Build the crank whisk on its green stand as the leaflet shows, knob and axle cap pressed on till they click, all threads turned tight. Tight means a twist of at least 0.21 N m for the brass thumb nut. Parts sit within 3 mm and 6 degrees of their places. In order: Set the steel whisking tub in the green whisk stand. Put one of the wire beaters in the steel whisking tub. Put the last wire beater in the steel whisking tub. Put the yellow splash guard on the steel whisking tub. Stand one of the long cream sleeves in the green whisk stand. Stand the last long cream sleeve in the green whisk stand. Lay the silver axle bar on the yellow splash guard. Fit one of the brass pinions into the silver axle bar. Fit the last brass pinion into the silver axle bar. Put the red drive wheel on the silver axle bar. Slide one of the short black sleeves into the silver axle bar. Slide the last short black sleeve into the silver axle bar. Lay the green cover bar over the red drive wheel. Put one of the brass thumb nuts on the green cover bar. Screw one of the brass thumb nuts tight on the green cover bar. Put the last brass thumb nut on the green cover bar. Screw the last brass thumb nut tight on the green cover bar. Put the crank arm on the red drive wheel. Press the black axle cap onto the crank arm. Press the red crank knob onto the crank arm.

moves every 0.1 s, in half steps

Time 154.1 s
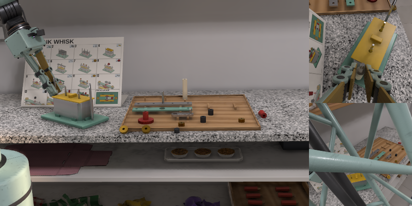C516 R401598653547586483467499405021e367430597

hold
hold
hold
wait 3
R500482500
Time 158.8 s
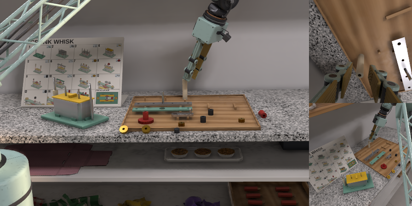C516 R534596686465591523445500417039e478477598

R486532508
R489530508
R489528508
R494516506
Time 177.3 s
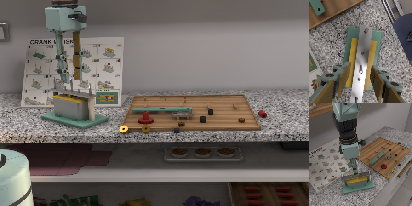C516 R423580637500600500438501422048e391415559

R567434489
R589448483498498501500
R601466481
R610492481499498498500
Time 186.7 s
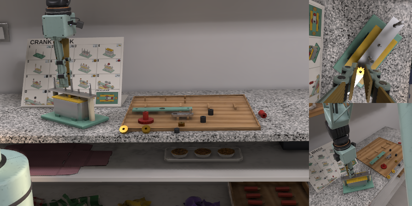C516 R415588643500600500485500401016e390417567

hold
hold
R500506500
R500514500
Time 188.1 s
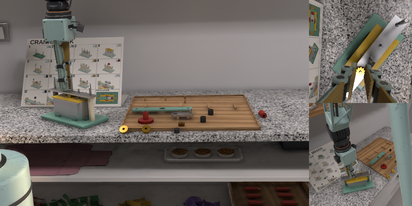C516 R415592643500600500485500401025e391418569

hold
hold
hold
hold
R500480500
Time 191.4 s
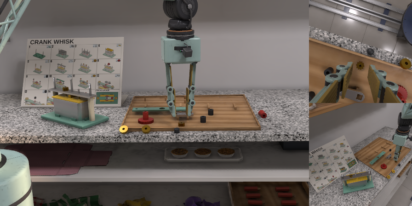C516 R519607605499600500401499489037e451436563

hold
R500514500
R501526497500502500500
R503534496
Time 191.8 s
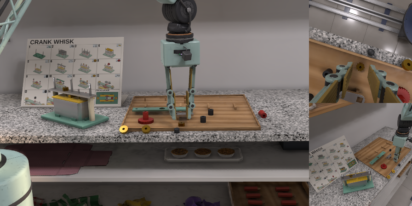C516 R519611604500600500401500490037e452437564

R503532496500502500500
R501530497
R500524500
R500512500
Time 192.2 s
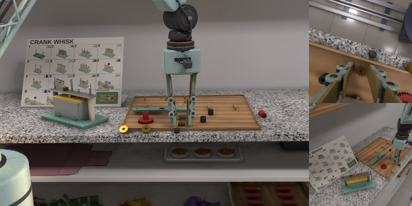C516 R519617604500600500400500491037e456440566

hold
hold
hold
R500500500500500500463
hold
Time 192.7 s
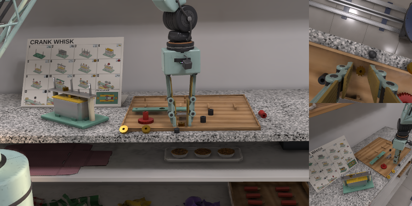C516 R519617604500600500400500491036e456440566

hold
hold
hold
hold
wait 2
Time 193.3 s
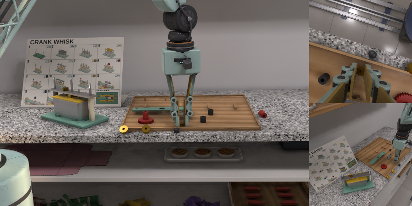C516 R519617604500600500400500491016e456440566

R493484504
R482468512
R461456528
R444456544500498500500
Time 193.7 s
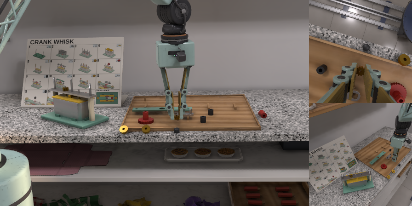C516 R514610608501600500400501491016e451436565

R433454553498496501500
R427452554
R423452556501496502500
R423450556502496504500
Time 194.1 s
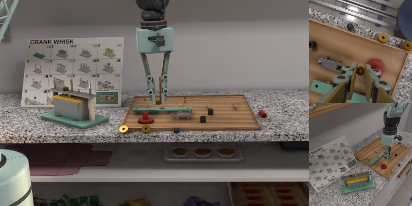C516 R498599620502600499401502488016e436430568

R423450556
R421452552501498506500
R416458546500496504500
R410464540502496504500
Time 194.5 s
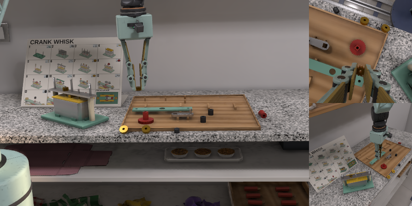C516 R480589631502600499401502486016e422425568

R404470530502496504500
R400476521
R397484511501496506500
R394492501
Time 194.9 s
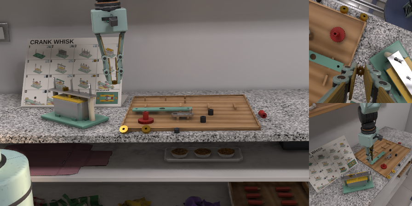C516 R458585634503600499401502483016e409420565

R394496494501496506500
R395498491
R403500489500498504500
R413502491498498505500
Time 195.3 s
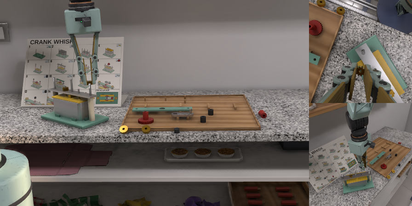C516 R436584632503600500402503481016e397416559

R437504493
R460508494499498507500
R482506496
R496502500
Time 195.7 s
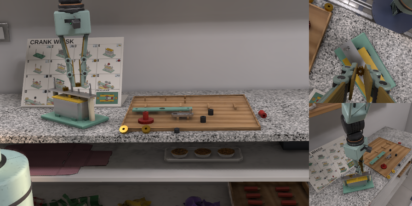C516 R429585631500600500402500480016e394415558

hold
R501502502500500500500
R500500500
hold
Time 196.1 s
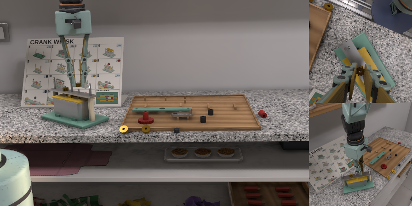C516 R429585632500600500402500480016e394415558

R500506500
R500514500
R500516500
R500512500
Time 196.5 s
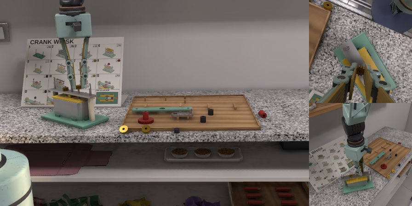C516 R429588632500600499402500480016e395416560

R500506500
R500502500
hold
hold
R500506500
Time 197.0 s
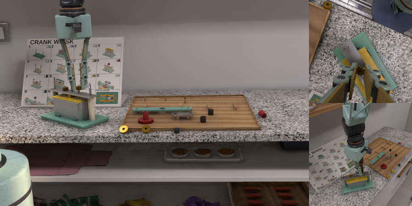C516 R429589632500600500402500480016e395416561

R500514500
R500516500
R499512498
R499508498
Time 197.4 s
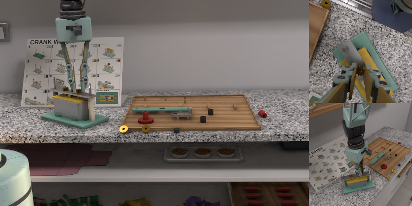C516 R429591632500600499402500480016e396417563

hold
hold
R501500502500500500517
hold
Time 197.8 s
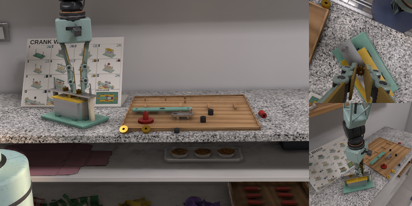C516 R429592632500600500402500480017e396417563

hold
hold
hold
hold
R504482498500502500500
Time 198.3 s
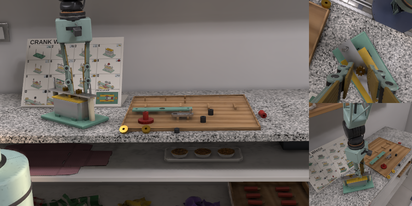C516 R429592632500600500402500480033e396417563

R510464497
R526446493500504500500
R544438489500506500500
R562434484498508501500
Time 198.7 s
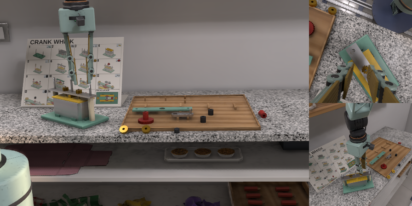C516 R433583631500600500402500482033e395414555

R572440481497510499500
R585466481497512499500
R592494477499512498500
R593528479499512498500
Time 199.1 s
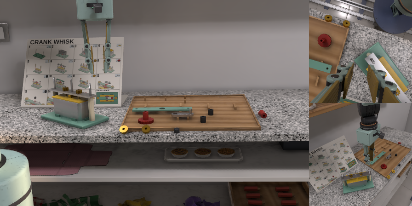C516 R452573626499600501400499491033e399414551

R584550479498510496500
R582564480497510495500
R580564479497510495500
R580564479500508496500
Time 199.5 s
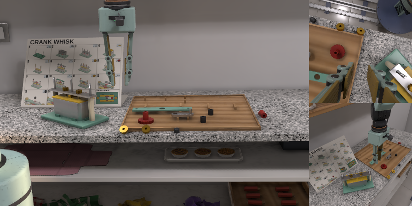C516 R470585622498600500400498499033e413419559

R578564480500508496500
R572558481499508494500
R565552485499508494500
R550538486500506496500
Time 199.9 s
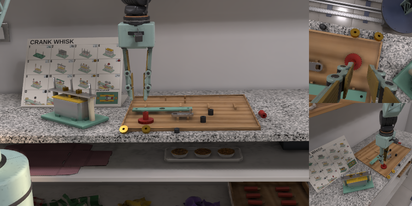C516 R485597618498600500400498505033e428425565

R534528491500504496500
R516512496
hold
hold
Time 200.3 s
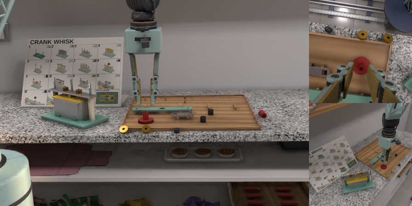C516 R489601617499600500400499507033e431427566

hold
R498508501500514500500
R499514503500528500500
R497516504500534500500
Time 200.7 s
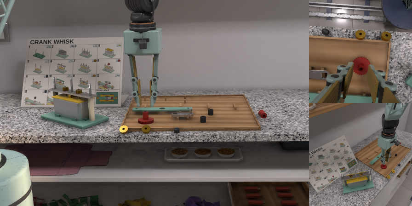C516 R489602617500600500401500517033e432428567

R497516504500534500500
R497518504500534500500
R497520504500534500500
R498524501500524500500
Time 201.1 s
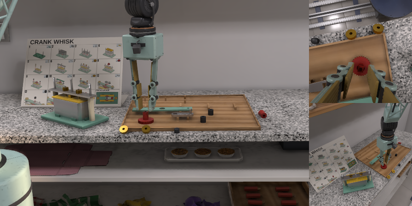C516 R489606618500600499409500542033e434430569

R498528501500512500500
R501520502
R500506500
hold
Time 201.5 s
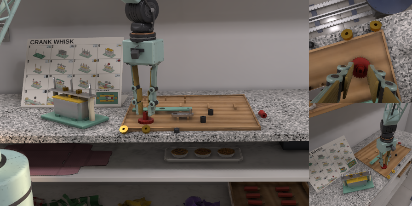C516 R489610618499600499412500547033e436431571

R500500500
R500500500502500499466
hold
hold
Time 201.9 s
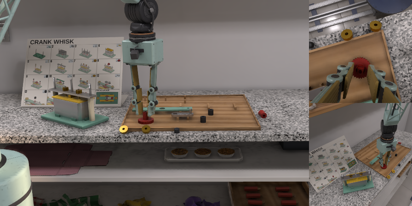C516 R488610618500600500411500547029e436431571

hold
hold
hold
hold
hold
